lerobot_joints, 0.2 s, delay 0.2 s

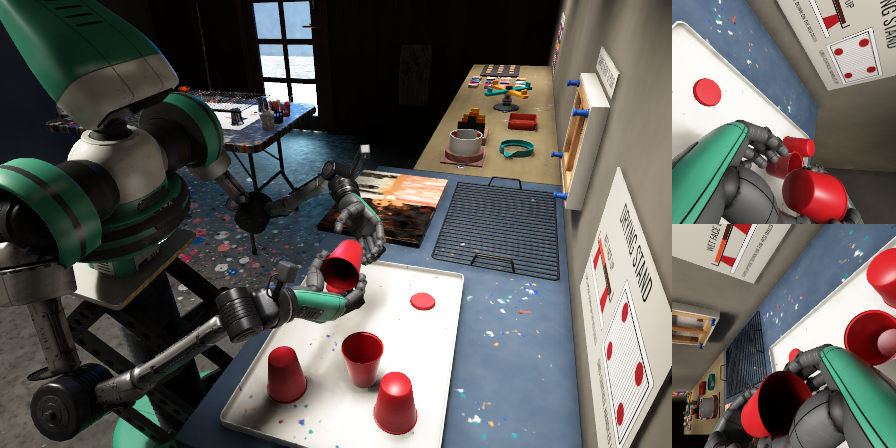R joints 25 24 -12 115 69 -62 87, 519 -35 1005, 0 100 1, 82 1 -57, 62, tips 15 8 125, 21 85 126, 4 85 125, -12 79 121, -27 81 109. L joints 22 18 -4 115 67 -70 82, 519 61 1005, 1 -100 0, -82 -1 57, 68, tips 15 -5 124, 21 -88 126, 4 -88 125, -12 -89 122, -28 -91 109. Torso joints 229. Base. Camera 723 -619 1480, -29 80 -52, 95 31 -5
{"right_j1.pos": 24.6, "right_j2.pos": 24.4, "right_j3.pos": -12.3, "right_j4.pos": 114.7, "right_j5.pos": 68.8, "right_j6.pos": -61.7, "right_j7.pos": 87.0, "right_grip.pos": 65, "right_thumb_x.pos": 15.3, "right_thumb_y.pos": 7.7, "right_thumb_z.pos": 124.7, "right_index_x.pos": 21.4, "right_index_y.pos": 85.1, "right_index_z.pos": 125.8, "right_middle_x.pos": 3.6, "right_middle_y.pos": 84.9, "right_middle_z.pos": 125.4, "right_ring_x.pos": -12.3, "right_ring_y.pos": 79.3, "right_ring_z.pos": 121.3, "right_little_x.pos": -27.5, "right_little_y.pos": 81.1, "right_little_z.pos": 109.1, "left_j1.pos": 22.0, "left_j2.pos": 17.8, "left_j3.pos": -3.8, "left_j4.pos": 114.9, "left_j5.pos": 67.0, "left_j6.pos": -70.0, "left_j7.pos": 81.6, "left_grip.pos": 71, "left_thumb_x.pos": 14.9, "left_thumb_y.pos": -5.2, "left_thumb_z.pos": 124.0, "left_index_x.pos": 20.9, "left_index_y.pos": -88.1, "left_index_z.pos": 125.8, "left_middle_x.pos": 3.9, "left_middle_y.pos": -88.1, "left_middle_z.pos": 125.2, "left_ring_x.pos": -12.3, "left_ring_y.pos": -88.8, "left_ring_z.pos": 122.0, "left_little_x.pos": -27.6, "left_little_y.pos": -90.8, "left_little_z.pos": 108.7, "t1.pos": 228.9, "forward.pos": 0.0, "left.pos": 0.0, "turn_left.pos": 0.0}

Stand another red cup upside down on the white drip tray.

{"right_j1.pos": 24.6, "right_j2.pos": 24.4, "right_j3.pos": -12.3, "right_j4.pos": 114.6, "right_j5.pos": 68.8, "right_j6.pos": -61.7, "right_j7.pos": 87.0, "right_grip.pos": 50, "right_thumb_x.pos": 15.4, "right_thumb_y.pos": 13.7, "right_thumb_z.pos": 124.7, "right_index_x.pos": 21.3, "right_index_y.pos": 82.2, "right_index_z.pos": 125.8, "right_middle_x.pos": 3.7, "right_middle_y.pos": 81.8, "right_middle_z.pos": 125.2, "right_ring_x.pos": -12.4, "right_ring_y.pos": 79.7, "right_ring_z.pos": 121.3, "right_little_x.pos": -27.5, "right_little_y.pos": 81.5, "right_little_z.pos": 109.0, "left_j1.pos": 22.4, "left_j2.pos": 15.9, "left_j3.pos": -7.3, "left_j4.pos": 115.5, "left_j5.pos": 63.1, "left_j6.pos": -68.5, "left_j7.pos": 83.8, "left_grip.pos": 69, "left_thumb_x.pos": 14.9, "left_thumb_y.pos": -7.1, "left_thumb_z.pos": 124.0, "left_index_x.pos": 20.9, "left_index_y.pos": -87.8, "left_index_z.pos": 125.8, "left_middle_x.pos": 3.9, "left_middle_y.pos": -86.7, "left_middle_z.pos": 125.2, "left_ring_x.pos": -12.3, "left_ring_y.pos": -88.6, "left_ring_z.pos": 122.0, "left_little_x.pos": -27.6, "left_little_y.pos": -89.3, "left_little_z.pos": 109.3, "t1.pos": 228.9, "forward.pos": 0.0, "left.pos": -0.1, "turn_left.pos": 0.0}
